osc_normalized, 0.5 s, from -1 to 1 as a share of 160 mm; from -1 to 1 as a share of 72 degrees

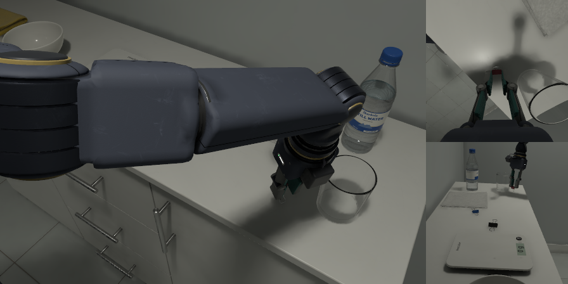R 619 -72 859, -3 21 -98, 99 15 0, 18. Camera 435 -396 1329, 13 68 -72, 98 -20 -1

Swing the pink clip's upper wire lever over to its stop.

[0.044, 0.127, -0.090, -0.571, -0.174, 0.202, 0.74]
